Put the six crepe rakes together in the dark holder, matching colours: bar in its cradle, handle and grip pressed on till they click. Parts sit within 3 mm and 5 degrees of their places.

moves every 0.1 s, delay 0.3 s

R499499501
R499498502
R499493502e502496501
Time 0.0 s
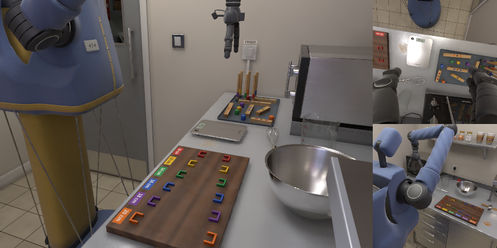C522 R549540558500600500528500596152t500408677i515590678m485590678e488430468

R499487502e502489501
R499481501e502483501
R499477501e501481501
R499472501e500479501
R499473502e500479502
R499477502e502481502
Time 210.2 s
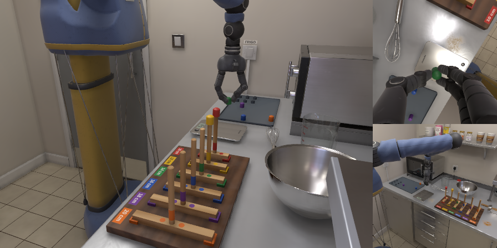C522 R545581521500600501400500502008t500484675i515516677m485514677e475446457

R481480451e456495483
R481480451
R481480451
R481481451
R481482450e461499490
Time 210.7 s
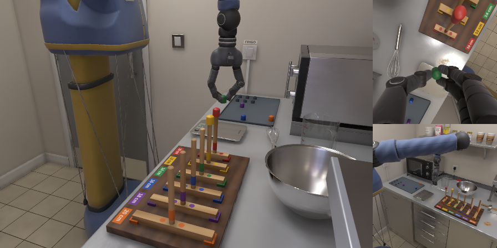C522 R535571494500600501400500502008t500484675i515516677m485514677e451442446

R481483450e464500492
R481485450e466502493
R480487449e468505494
R480488449e470506495
R480489449e473506496
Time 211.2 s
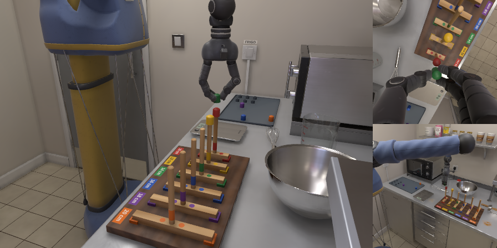C522 R526562467500600501400500502008t500484675i515516677m485514677e428441439

R481492449e477506497
R482503454e484507498
R485515462i500475489
R491520478
R497518492
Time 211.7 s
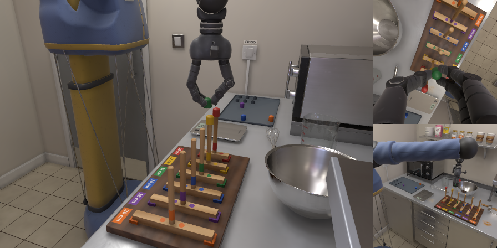C522 R515558437500600501400499502008t500484675i515516677m485514677e410445436

R499510500
R499502502
hold
R499498502
R500499502
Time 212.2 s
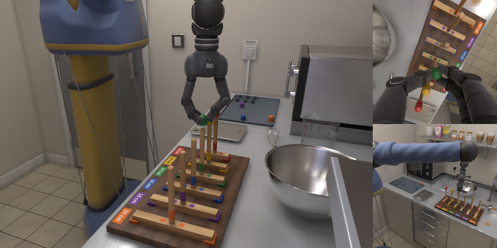C522 R513566430499600501400499502008t500484675i515516677m485514677e410448436

R500502502
R500505503499500501500
R499507503
R500507503
R499506502
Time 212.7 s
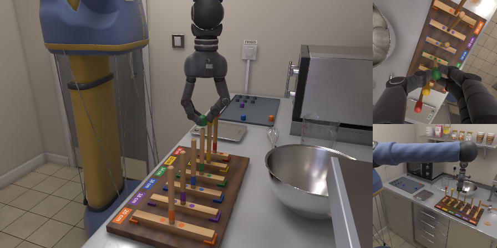C522 R513567431499600500400499502008t500484675i515516677m485513677e411448436

R499505502
R499503501
hold
Rt500528486i500475488
hold
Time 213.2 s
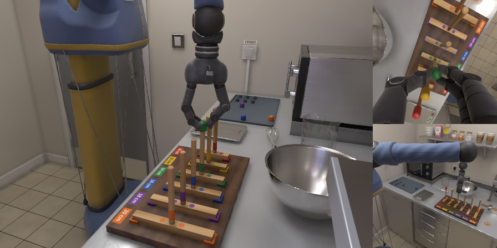C522 R513571431498600500400498502008t500484675i515516677m485513677e412449436

hold
R499502502
R499505502
R499507502
R499507501
R499509501
R499511501t500529485i500477490
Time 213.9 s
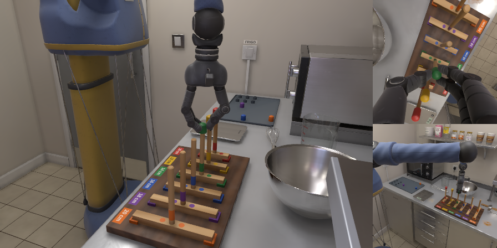C522 R513573431498600500400498502008t500484675i515516677m485514677e412449436

hold
hold
R498506500
R498502501
R498498501
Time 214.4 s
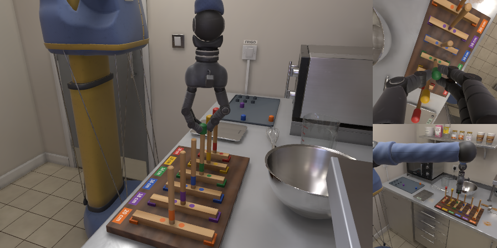C522 R513573431498600499400498502008t500483675i515515677m485513676e413450436

R498495502
R499494503
hold
hold
R499497502
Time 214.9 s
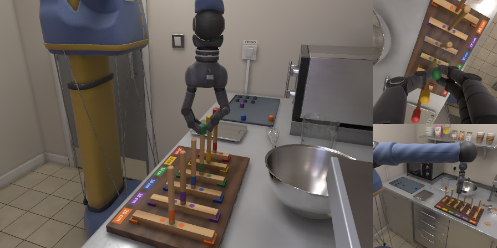C522 R513573430498600500400498502008t500483675i515515677m485513677e412450436

hold
hold
R500500501t500519491i500484494m500485494
R500501501t500505498i500496499m500496499
R499501502t500499500i500501500m500501500
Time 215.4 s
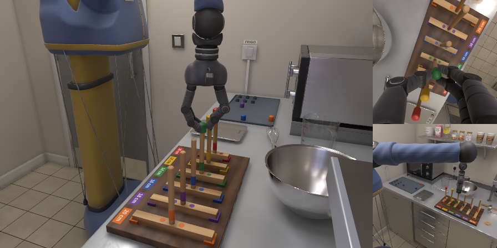C522 R513572431498600500400498502008t500483675i515515677m485513677e412450436

R499499502t500498500i500502500m500502500
R499498502t500497500i500504500m500504500
R499495502t500495500i500505500m500508500
R500483504t500491500i500509500m500511500
R503472509t500495500i500505500m500507500
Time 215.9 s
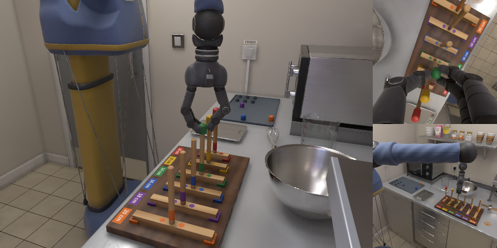C522 R513573431498600500400498502014t500480676i515518678m485515677e412450436

R510471525t500495501i500505501m500506501
R517478541
R523488552e529489504
R523498555i500501500e533490505
R523502555
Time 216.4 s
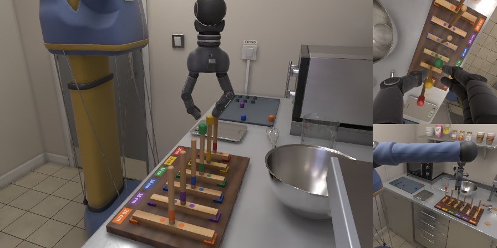C522 R516563437499600500400499502031t500472676i515526678m485526678e412448436

R522504554
R522505554
R522507554e537498508
R522509554e541497511
R524510554501500499500e541500512
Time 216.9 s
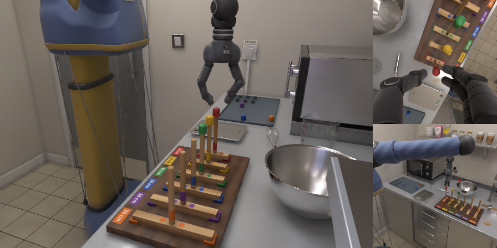C522 R529564468498600499400498502033t500471677i515527678m485527678e432443440

R523511554e541504513
R523511553e542504515
R522511553e543505517
R522511554e545507520
R522511554e544508521
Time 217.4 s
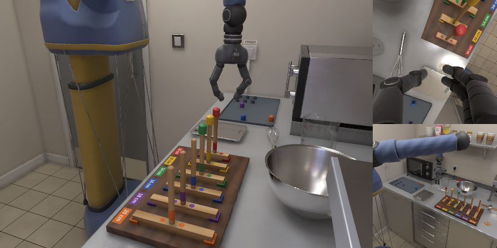C522 R540569493499600499400499502033t500471677i515527678m485527678e450442445

R523511553e543507523
R523511553
R523511553
R522511553
R522511553e541511531
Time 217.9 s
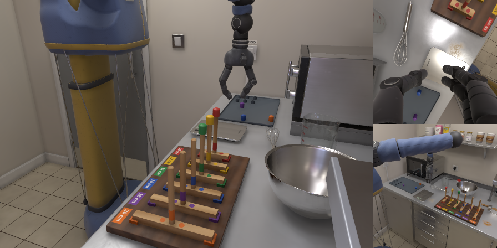C522 R552576521499600500400499502033t500471677i515527678m485527678e475444457

R522511554e540510533
R522512554e539512535
R521518552500500499500e536518534
R520524547e533522534
R515535536e526529528
